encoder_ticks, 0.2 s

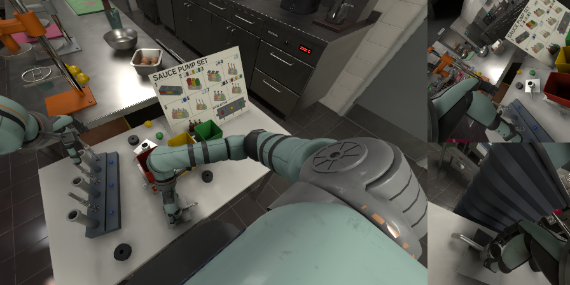R joints 41 28 -62 94 116 -104 -57, 281 -54 36, 0 0 -100, -89 46 0, 30, tips 13 15 105, 18 58 106, 4 57 106. L joints 71 47 -56 114 83 -98 88, 477 66 294, 0 0 -100, -94 34 0, 81, tips 13 10 103, 18 -89 104, 3 -90 105. Torso joints 334. Base. Head -36 51. Camera 77 -44 656, 47 -37 -80, -59 -81 3
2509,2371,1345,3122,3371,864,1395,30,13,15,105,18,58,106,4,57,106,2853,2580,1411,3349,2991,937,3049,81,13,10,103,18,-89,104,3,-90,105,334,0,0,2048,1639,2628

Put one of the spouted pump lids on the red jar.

2511,2374,1345,3129,3374,864,1400,13,14,34,101,18,46,103,4,53,104,2853,2580,1411,3350,2991,937,3049,81,13,10,103,18,-89,104,3,-90,105,334,0,0,2048,1639,2628
